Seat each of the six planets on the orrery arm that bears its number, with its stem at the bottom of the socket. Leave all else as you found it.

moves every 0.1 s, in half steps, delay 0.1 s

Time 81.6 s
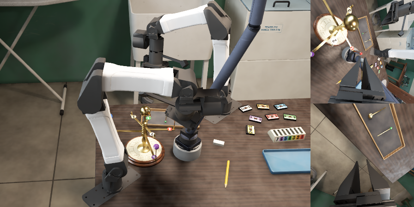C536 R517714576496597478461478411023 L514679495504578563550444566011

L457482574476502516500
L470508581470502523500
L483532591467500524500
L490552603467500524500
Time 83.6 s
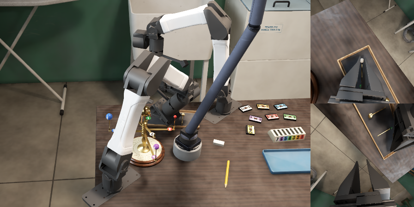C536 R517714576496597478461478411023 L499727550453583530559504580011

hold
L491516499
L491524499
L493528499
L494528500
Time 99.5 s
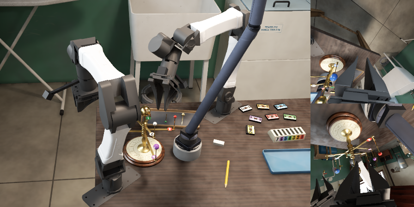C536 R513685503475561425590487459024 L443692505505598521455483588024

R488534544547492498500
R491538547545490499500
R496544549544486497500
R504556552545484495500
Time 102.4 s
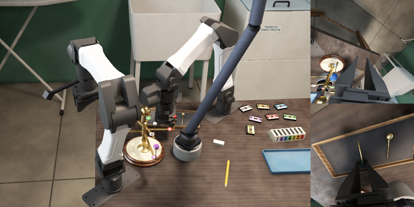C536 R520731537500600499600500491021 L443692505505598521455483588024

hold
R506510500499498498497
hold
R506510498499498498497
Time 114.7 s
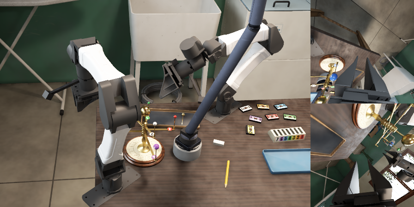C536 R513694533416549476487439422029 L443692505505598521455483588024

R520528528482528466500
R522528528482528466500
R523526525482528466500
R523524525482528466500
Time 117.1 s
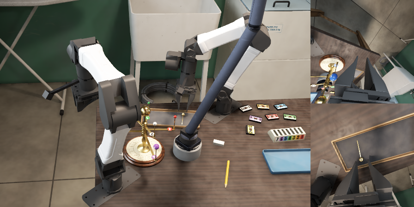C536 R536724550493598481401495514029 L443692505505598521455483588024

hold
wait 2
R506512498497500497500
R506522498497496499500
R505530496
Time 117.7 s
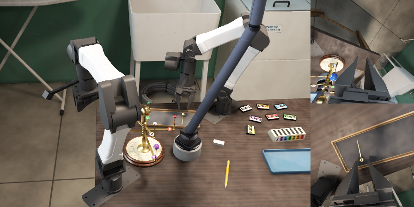C536 R536724550494598481401497515029 L443692505505598521455483588024

R503532497
R500526496
R501520497
R501512497
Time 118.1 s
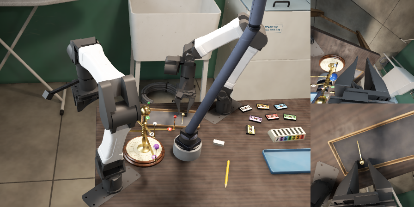C536 R537729550494598480401497513029 L443692505505598521455483588024

hold
R503506497497498499497
hold
R503506497497498499497
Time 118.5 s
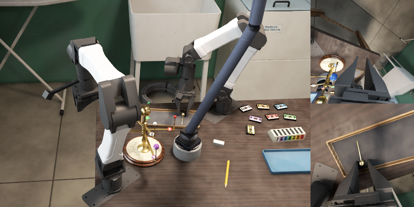C536 R537730550494598480401497514028 L443692505505598521455483588024

hold
R501506497498500501497
hold
R501506497498500501497
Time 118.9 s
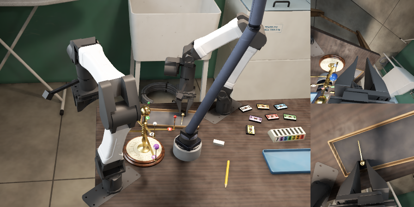C536 R537730550494598480401497513020 L443692505505598521455483588024

hold
R499506498498500501497
hold
R501506497499500498497
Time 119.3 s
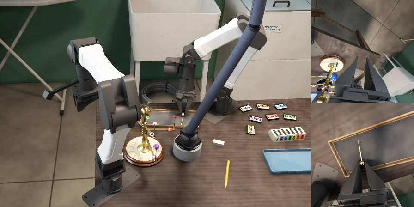C536 R537730549494598480401497513015 L443692505505598521455483588024

hold
R502506499500500500497
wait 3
R493486499503494507500
R487468499508486514500
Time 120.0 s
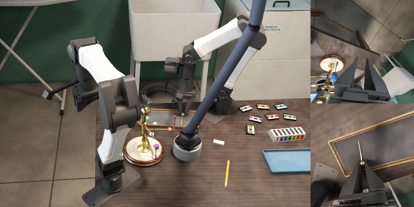C536 R537730549494598480401497513013 L443692505505598521455483588024

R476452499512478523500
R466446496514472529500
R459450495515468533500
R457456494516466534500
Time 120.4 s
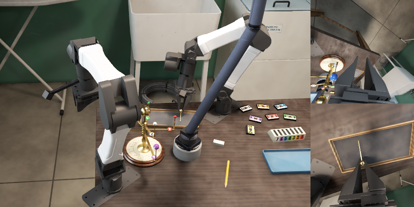C536 R533723549485598484401485500013 L443692505505598521455483588024

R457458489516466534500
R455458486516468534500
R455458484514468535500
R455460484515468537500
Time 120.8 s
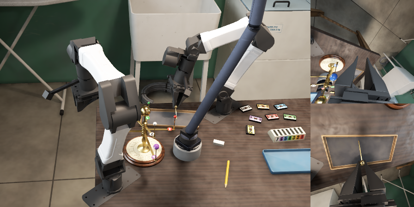C536 R528718548473595488406471482013 L443692505505598521455483588024

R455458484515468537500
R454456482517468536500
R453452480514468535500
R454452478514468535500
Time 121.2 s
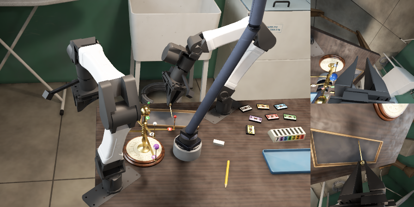C536 R521712545456589490419456461013 L443692505505598521455483588024

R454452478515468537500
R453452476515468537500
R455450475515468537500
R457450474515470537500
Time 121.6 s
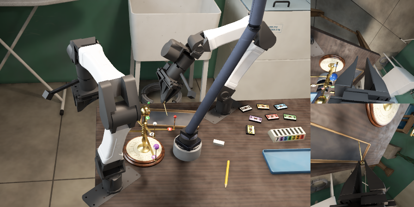C536 R514707541442581488437447443013 L443692505505598521455483588024

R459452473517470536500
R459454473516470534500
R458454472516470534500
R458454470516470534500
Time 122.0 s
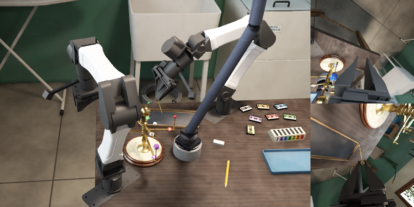C536 R509701537431571484458443429013 L443692505505598521455483588024

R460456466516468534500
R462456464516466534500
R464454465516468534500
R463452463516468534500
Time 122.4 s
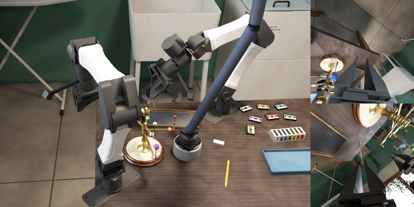C536 R504696533424561478479445419013 L443692505505598521455483588024

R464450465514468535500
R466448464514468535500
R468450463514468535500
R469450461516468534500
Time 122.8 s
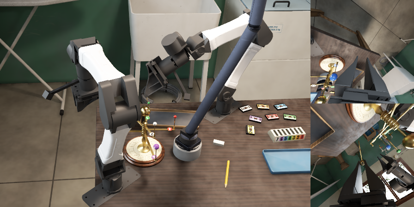C536 R498689528418548468506453412013 L443692505505598521455483588024

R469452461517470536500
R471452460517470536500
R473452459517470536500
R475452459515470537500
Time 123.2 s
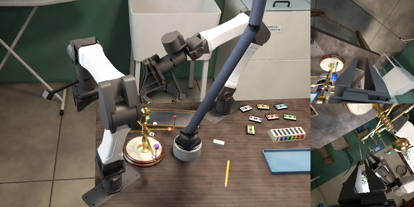C536 R494684523417538460526464411013 L443692505505598521455483588024

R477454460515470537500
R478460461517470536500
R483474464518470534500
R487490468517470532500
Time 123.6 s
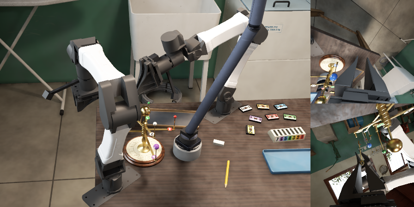C536 R490678517418526448549482415013 L443692505505598521455483588024

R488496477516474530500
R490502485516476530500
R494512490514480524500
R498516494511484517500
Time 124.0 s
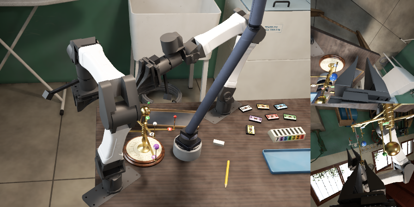C536 R488676513422518440561498421013 L443692505505598521455483588024

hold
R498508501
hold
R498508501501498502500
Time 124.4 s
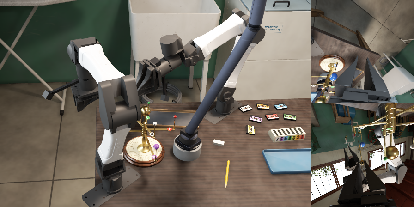C536 R488677512425515435566506425013 L443692505505598521455483588024

hold
hold
hold
R494504502503502497500
R490504502506502493500
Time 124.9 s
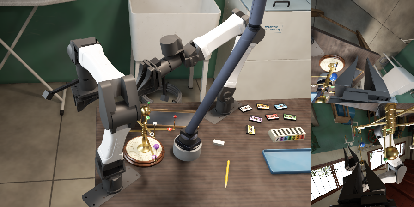C536 R488678512425515435566506425013 L443692505505598521455483588024

R487506505508504488500
R484502504510504487500
R487498505509504490500
R491498504508504493500
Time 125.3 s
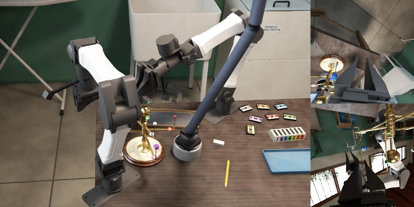C536 R488680513426522437566504425013 L443692505505598521455483588024

hold
hold
hold
R494498502
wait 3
R496502500499500498500
R497506497
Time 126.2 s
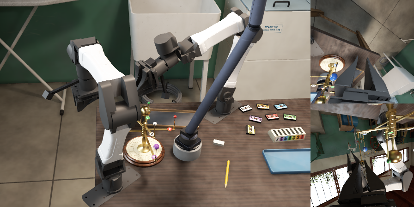C536 R487680513426527438565504424013 L443692505505598521455483588024

hold
R497502499497500499500
hold
hold
hold
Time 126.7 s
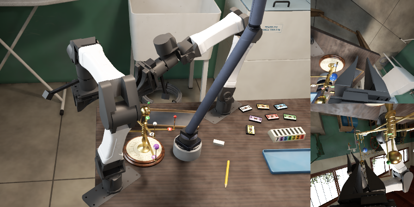C536 R487681513426527438565503424013 L443692505505598521455483588024

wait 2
R497504499500500500496
R497508497499500498509
R495512498501500497500
R493514499
R492514501501500497500
R493514499
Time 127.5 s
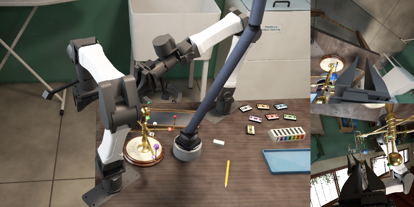C536 R487682513427529438565502424013 L443692505505598521455483588024

R496518500503500497500
R498520501503500497500
R496518502503500497500
R499514503
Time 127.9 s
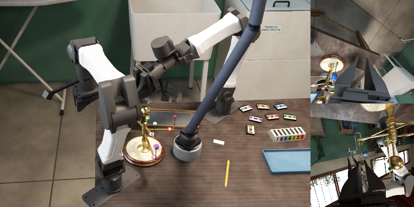C536 R486685513427530438565502424013 L443692505505598521455483588024

hold
R499512503
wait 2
R499510503502500499513
R499508503
hold
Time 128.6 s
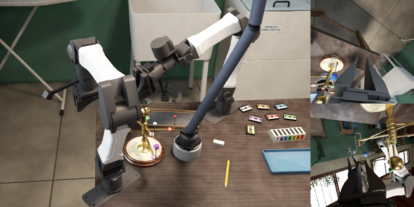C536 R486685513427531438565502424024 L443692505505598521455483588024

hold
R499506503
hold
hold
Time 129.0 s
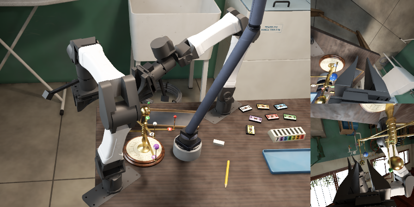C536 R486685513427531439565502424026 L443692505505598521455483588024

hold
R509492507500500500500
R519474514499498503500
R528442521498498505500
R533416523495500509500
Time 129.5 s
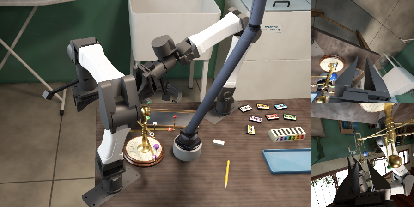C536 R487684513427530438565502424026 L443692505505598521455483588024

R534396521494502511500
R533388517492502512524
R530392516491502510500
R529410514493502509500
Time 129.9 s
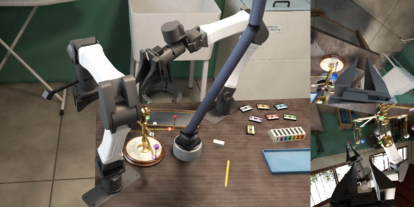C536 R493668517426525438565503424048 L443692505505598521455483588024

R522450511
R514488507
R506504504
R503508503499500498500
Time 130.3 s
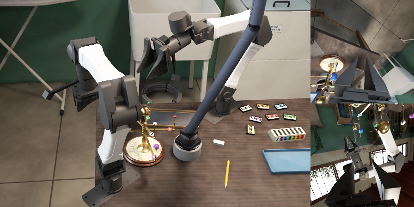C536 R496660518425520437564504424050 L443692505505598521455483588024

hold
hold
hold
hold
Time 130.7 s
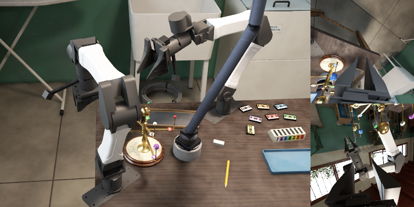C536 R496661518425521437565503424050 L443692505505598521455483588024

hold
hold
hold
hold
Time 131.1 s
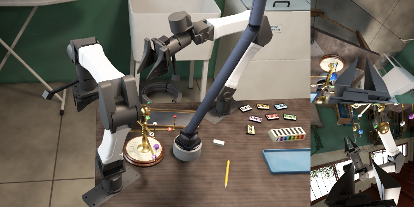C536 R496661518425521437565503424050 L443692505505598521455483588024

done
